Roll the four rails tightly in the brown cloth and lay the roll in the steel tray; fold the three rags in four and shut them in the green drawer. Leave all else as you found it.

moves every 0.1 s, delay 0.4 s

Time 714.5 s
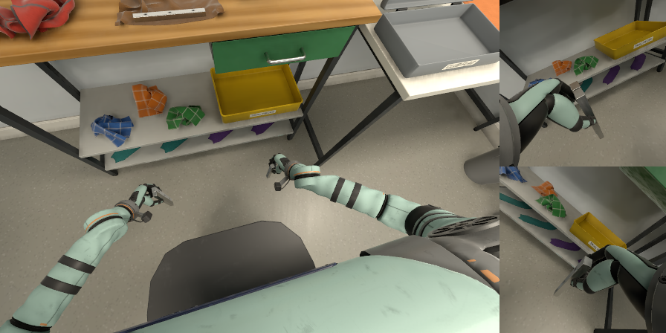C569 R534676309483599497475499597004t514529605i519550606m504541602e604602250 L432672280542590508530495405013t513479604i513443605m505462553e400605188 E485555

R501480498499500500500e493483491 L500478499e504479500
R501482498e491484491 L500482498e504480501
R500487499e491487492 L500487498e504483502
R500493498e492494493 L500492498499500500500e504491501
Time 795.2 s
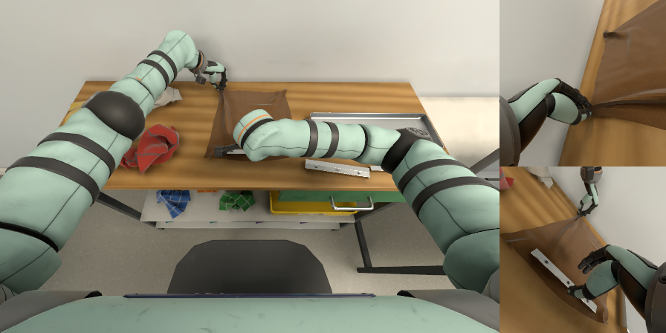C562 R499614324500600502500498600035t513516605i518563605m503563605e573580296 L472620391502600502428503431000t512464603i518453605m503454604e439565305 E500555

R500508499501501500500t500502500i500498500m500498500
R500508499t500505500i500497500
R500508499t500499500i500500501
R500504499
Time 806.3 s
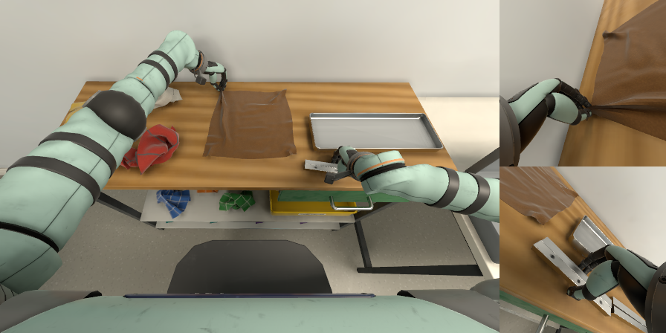C561 R560623311500600502518498598033t512514605i518560605m503560606e624572256 L472621391502600502428503431000t512464603i518453605m503454604e440564305 E500555

hold
Ri500479492
Rt503532487
Rt503532487
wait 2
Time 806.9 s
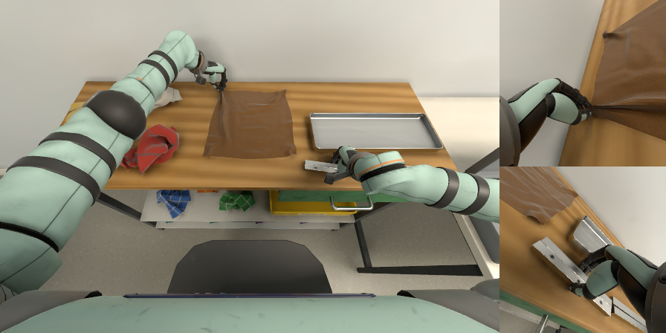C561 R560623311500600503518497598024t513520604i519556605m504557605e624572256 L472620391502600502428503431000t512464603i518453605m503454604e440564305 E500555

hold
hold
hold
hold
hold
hold
hold
hold
hold
Rt504532487
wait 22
Rt504532487
hold
hold
R499496499i497479492
R499492499
R499489499m500488495
R498488499i500480492
R499488499
R498489499
R489492502500499500500t501532487m501490496
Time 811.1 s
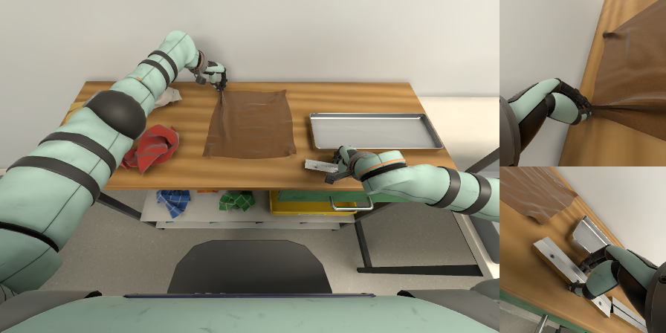C562 R560622310500600502518498598024t514520604i516556605m504556605e624571255 L472621391502600502428503431000t512464603i518453605m503454604e440564305 E500555

R479495504500498500500i502479492
R474496505500498500500
R474496505500498500500t500532487m500490496
R475496505500497500500
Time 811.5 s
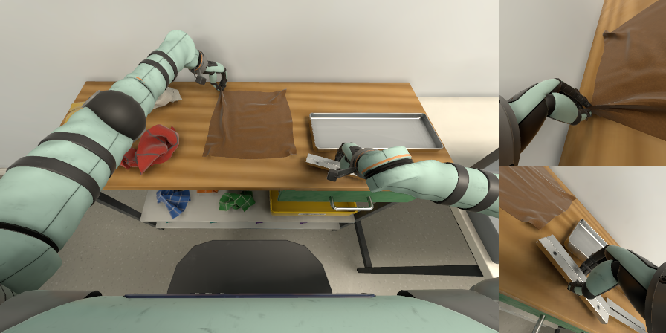C562 R560618310500600503518497598023t515520604i515556605m503555605e624570256 L472620391502600502428503431000t512464603i518453605m503454604e440564305 E500555

R475496505500497500500
R475496505501498500500
R475496505501498500500t501532487
R475497505500497500500e480506519
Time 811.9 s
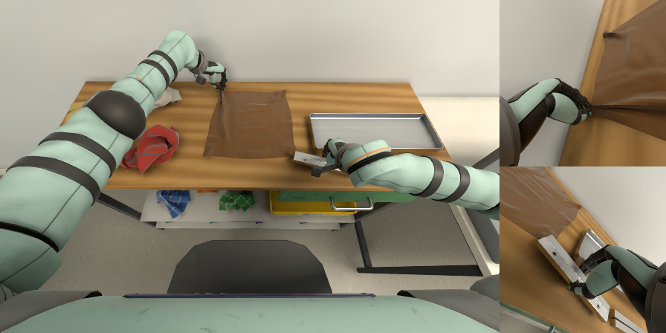C562 R549617313500600502514498599023t514520604i516556605m504556605e615578266 L472621391502600502428503431000t512464603i518453605m503454604e440564305 E500555

R475496505500497500500
R474497504500498500500t501532487
R474498503500498500500
R474499502t501532487
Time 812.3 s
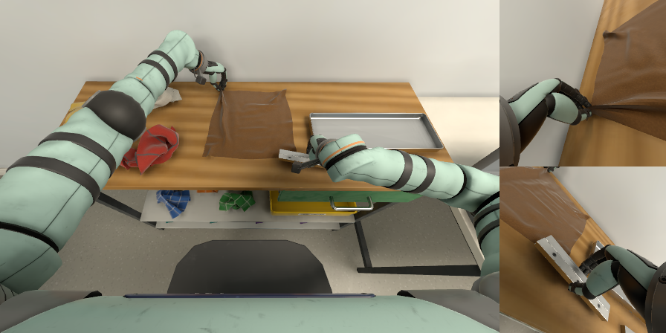C562 R538617316500600503510497599023t514520604i516556605m503556605e606583274 L472620391502600502428503431000t512464603i518453605m503454604e440564305 E500555

R474498502501498500500m501489495
R474498502
R474499502500498501500
R474499503
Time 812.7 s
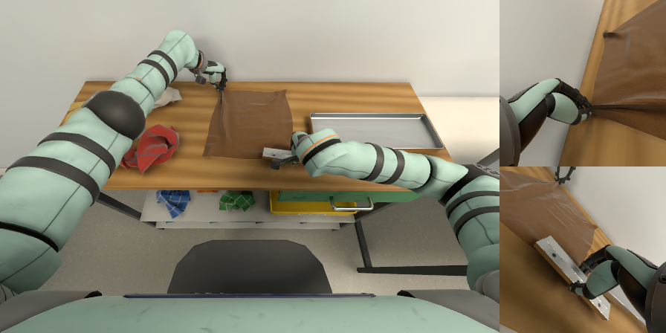C562 R528617318500600502507498600024t513520604i516556605m503556605e599585279 L472620391502600502428503431000t512464603i518453605m503454604e439565305 E500555

R474499503500498500500
R474498502m500488495
R475498502501498500500e478498510
R474498502
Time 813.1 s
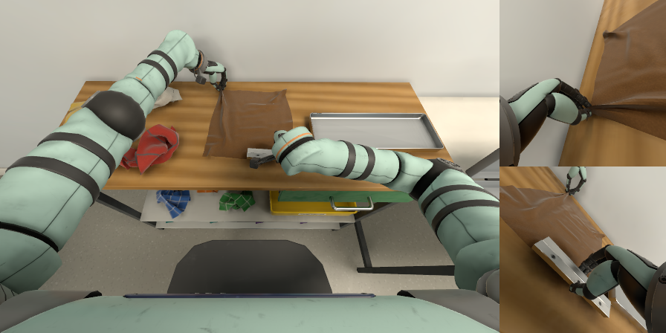C562 R517618320500600503505497600024t512520604i516556605m504557605e588589284 L472620391502600502428503431000t512464603i518453605m503454604e440565305 E500555

R476498502500498501500
R486498501
R496497499
hold
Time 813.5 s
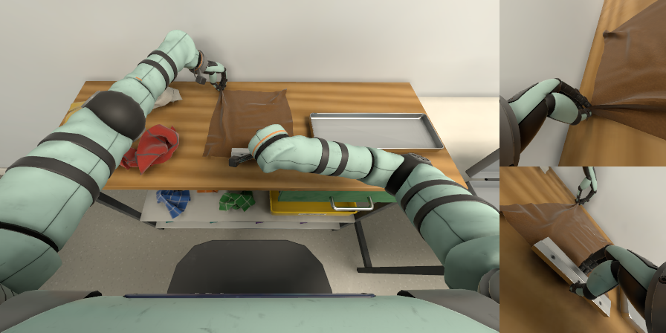C562 R504619322501600503502497600024t511520604i516556605m504557605e575590289 L472620391502600502428503431000t512464603i518453605m503454604e440564305 E500555

hold
hold
hold
hold
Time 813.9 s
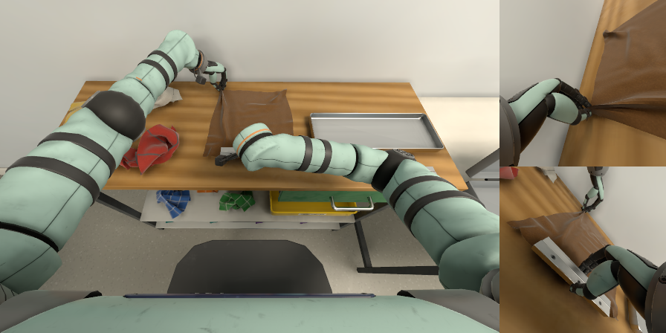C562 R499619323500600503501497600024t511520604i516556605m504557605e572590290 L472621391502600502428503431000t512464603i518453605m503454604e440565305 E500555

hold
Ri501479492
hold
hold
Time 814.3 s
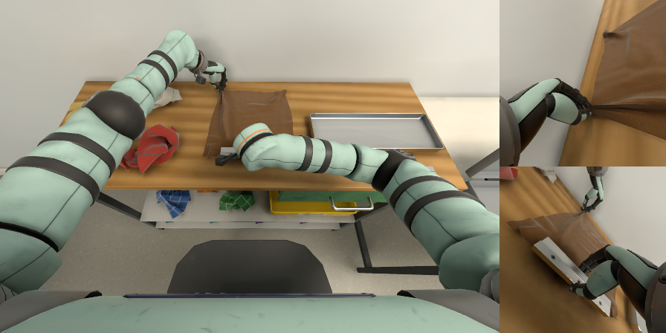C562 R499619323500600503501497600024t511520604i516556605m504557605e572590290 L472621391502600502428503431000t512464603i518453605m503454604e440565305 E500555

Ri500480492
Rt504532487
hold
hold
hold
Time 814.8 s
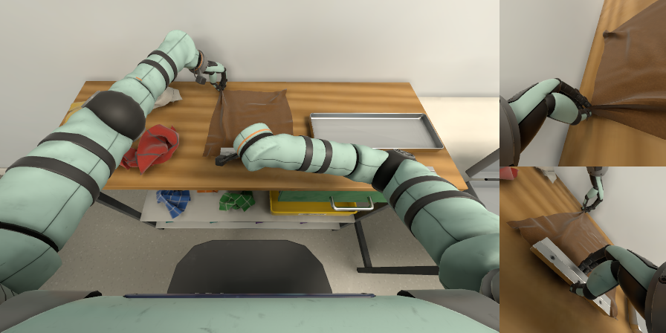C562 R499619323500600503501497600024t511520604i517556605m504557605e572590290 L472620391502600502428503431000t512464603i518453605m503454604e440565305 E500555

hold
Rt505532487
hold
hold
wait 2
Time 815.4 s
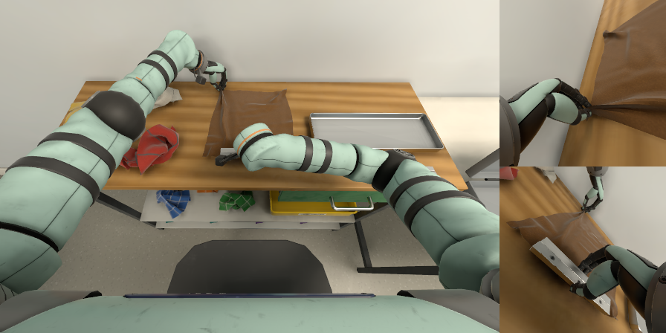C562 R499619323500600503501497600024t511520604i517556605m504557605e572590290 L472620391502600502428503431000t512464603i518453605m503454604e440565305 E500555

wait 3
R500499501m500488495
R501500502500498500500
R502500502
R501500502500498500500
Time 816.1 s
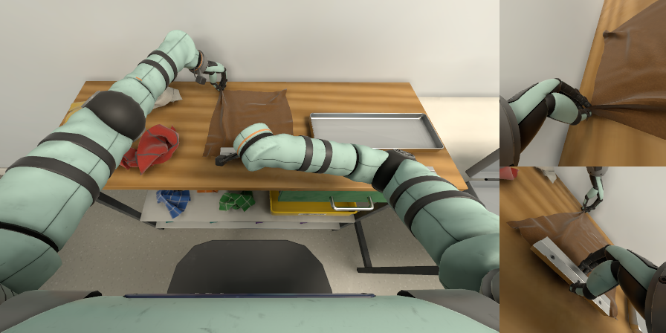C562 R499619323500600503501497600024t512520604i517556605m504557605e572590290 L472620391502600502428503431000t512464603i518453605m503454604e440565305 E500555

R501500501
R500500500t505532487
R500501499
R500500498t503525492i500484495m500491497
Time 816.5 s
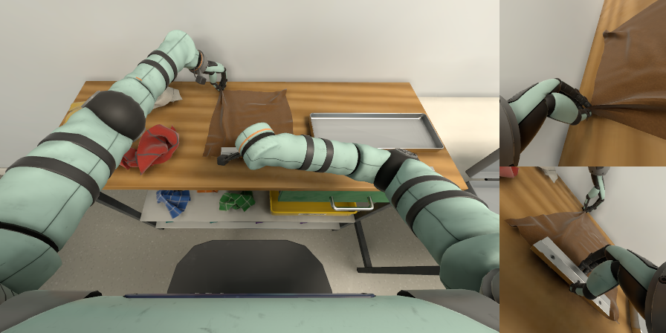C562 R499621324500600502499498600024t512520604i517556605m504557605e573589290 L472621391502600502428503431000t512464603i518453605m503454604e440565305 E500555

Rt500509498i500495499m500497499
Rt499500500i500501500m500501500
R500498499t499499500m500501500
Rt500499500i500502500m500502500
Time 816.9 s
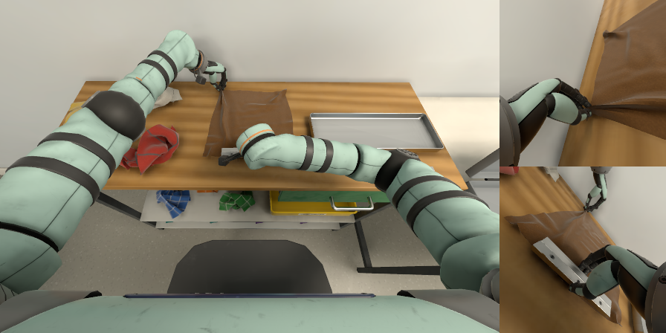C562 R499622324500600502498498600024t513520604i517556605m504557605e574589290 L472621391502600502428503431000t512464603i518453605m503454604e440565305 E500555

Rt500499500
Rt500497500i500503500m500503500
Rt500492500i500508500m500508500
R500497499t501498500i500504500m500503500
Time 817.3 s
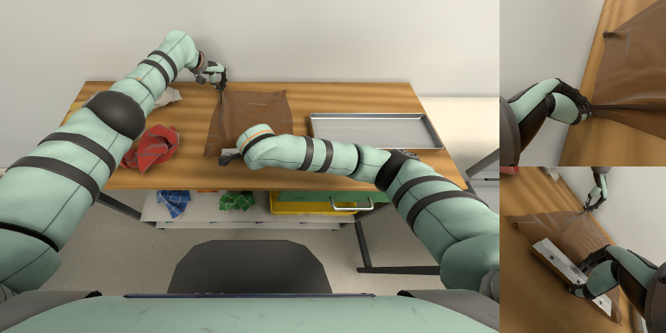C562 R499622324499600503498497600029t512518604i518559605m504559606e574589290 L472620391502600502428503431000t512464603i518453605m503454604e440565305 E500555

R500492499t501496500i500506500m500505500
R500487498t501499500i500502500m500502500
R500486498t500498500i500502500m500503500
R500486499i500501500
R500485499
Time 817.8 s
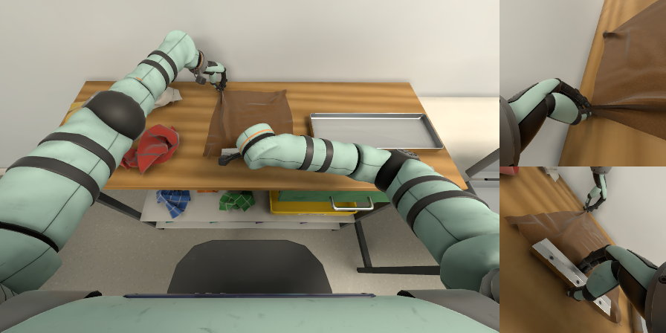C562 R499621325500600503498497600039t512513604i518565605m503565606e574589290 L472621391502600502428503431000t512464603i518453605m503454604e440565305 E500555

R503486499
R518491498
R535495497500501499500e533494493
R542497496e540493489
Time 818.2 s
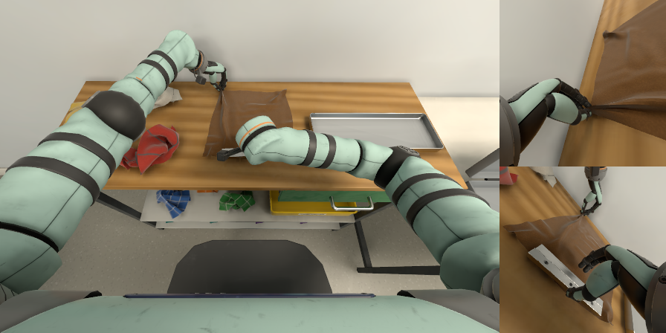C562 R499616324499600502498497600043t513511604i518567605m503567606e573588291 L472620391502600502428503431000t512464603i518453605m503454604e440565305 E500555

R544497496500501500500e541493485
R543498496e541492483
R542498496500501499500
R542497496500502499500
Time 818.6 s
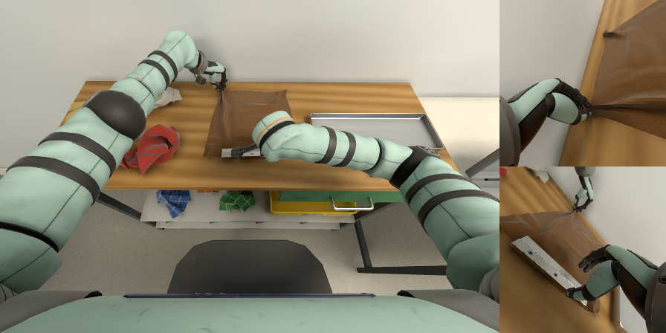C562 R510613324500600503498497600044t513511604i518567605m503568606e581586290 L472621391502600502428503431000t512464603i518453605m503454604e440564305 E500555

R542497497
R542497497500501500500
R542497496
R541498496500501500500
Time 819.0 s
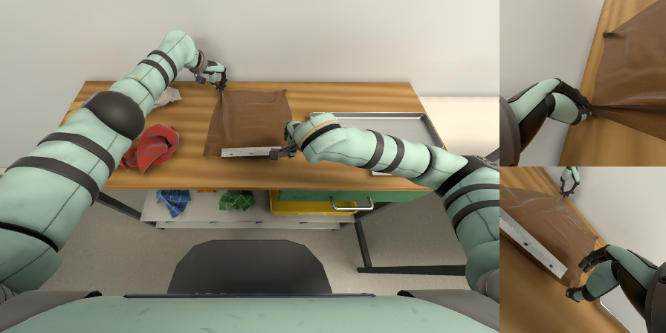C562 R528612322500600503500497600044t513511604i518567605m503568606e598582282 L472620391502600502428503431000t512464603i518453605m503454604e439565305 E500555

R540498496
R536498495500501499500
R530499493
R528500492
